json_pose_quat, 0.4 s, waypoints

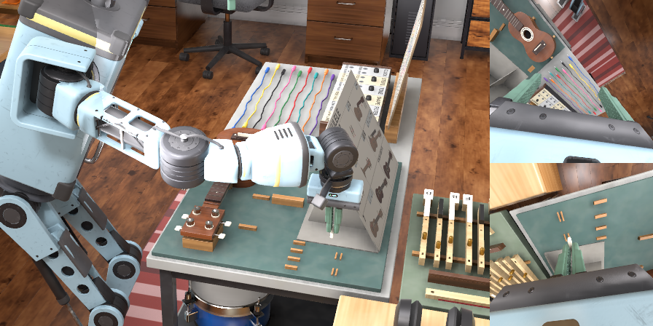R 644 -347 909, 3 14 -99, -98 22 0, 5. L 366 282 1210, 0 0 -100, -42 91 0, 110. Base. Camera 494 -1782 1878, -3 87 -49, 100 4 1
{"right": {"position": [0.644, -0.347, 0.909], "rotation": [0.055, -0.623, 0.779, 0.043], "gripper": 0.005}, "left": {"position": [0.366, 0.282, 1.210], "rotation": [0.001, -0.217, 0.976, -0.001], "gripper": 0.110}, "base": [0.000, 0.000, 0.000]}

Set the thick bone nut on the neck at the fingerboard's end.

{"right": {"position": [0.596, -0.354, 0.918], "rotation": [0.052, -0.689, 0.722, 0.047], "gripper": 0.000}}
